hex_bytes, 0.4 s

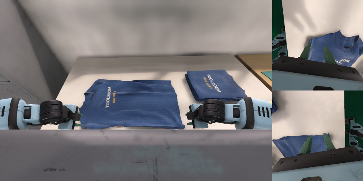R 298 569 239, 0 97 24, -1 24 -97, 40. L -318 563 231, 0 97 24, -1 -24 97, 42. Base. Head 0 52. Camera 1432, 0 79 62, 100 0 0

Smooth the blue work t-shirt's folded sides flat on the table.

7C95DE70664E8028019D093AA287459A98068039D7800800800800800
